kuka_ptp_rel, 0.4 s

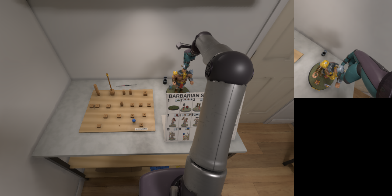R joints 15 40 3 63 7 43 -15, 722 -115 273, -3 0 -100, 100 -2 -3, 14, tips 15 26 124, 15 65 125, 7 45 62, -10 43 55, -22 42 51. Torso joints 716. Base. Camera 22 151 760, 66 -2 -75, -3 -100 0

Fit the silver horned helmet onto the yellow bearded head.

PTP_REL {A1 -0.31, A2 0.11, A3 -0.43, A4 -0.14, A5 -0.24, A6 0.33, A7 0.81}
GRIP(0.2)
